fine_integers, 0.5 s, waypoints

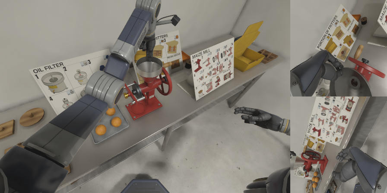R 421 -448 980, 13 99 -8, 84 -16 -53, 42, tips 15 18 124, 24 75 125, 6 76 125, -10 40 66, -21 39 59. L 657 -23 1128, -22 1 -97, -97 0 22, 3, tips 15 -35 125, 24 -52 126, 5 -55 125, -10 -43 56, -22 -42 51. Base. Head 0 50. Camera 111 -3 1477, 64 0 -77, 0 -100 0
42093,-44781,98050,-15595,-7348,-8675,4250,1481,1801,12432,2363,7539,12521,616,7562,12497,-986,4008,6624,-2148,3948,5942,65750,-2322,112789,21108,-21072,-2538,344,1510,-3488,12453,2362,-5172,12609,512,-5491,12452,-1013,-4329,5572,-2186,-4175,5114,0,0,0,21,8706

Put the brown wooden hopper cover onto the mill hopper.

42026,-44736,98130,-15594,-7350,-8676,4252,1403,1776,12445,2439,7531,12519,613,7567,12494,-998,4009,6563,-2085,3959,5891,65784,-2300,112751,21084,-21046,-2577,2035,1508,-2946,12430,2374,-6449,12530,613,-6392,12488,-995,-4104,6430,-2081,-3894,5881,-38,47,3,53,8698
